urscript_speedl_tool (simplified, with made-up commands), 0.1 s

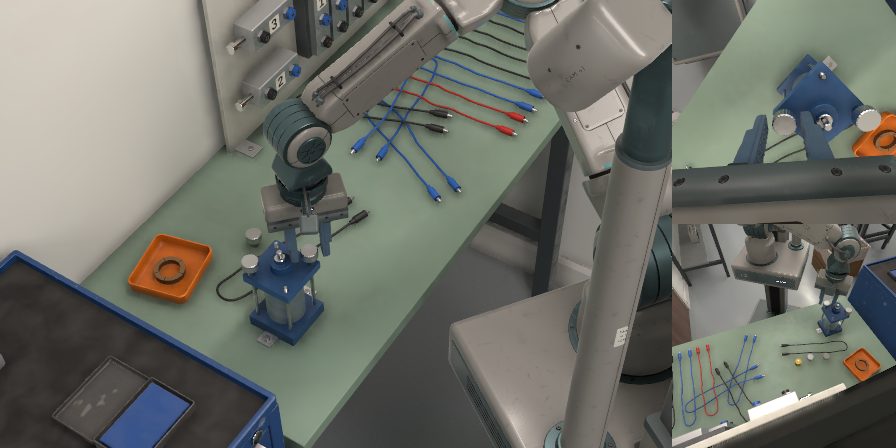R -95 1192 1041, 0 100 0, -98 0 -22, 34. Base. Camera 1336, -4 74 67, 100 5 0

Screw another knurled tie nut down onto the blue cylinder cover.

speedl(in_tool([0.000, 0.000, 0.000, 0.00, 0.02, 2.06]), a=5)
rq_move(252)
set_base([0.000, 0.000, 0.00])
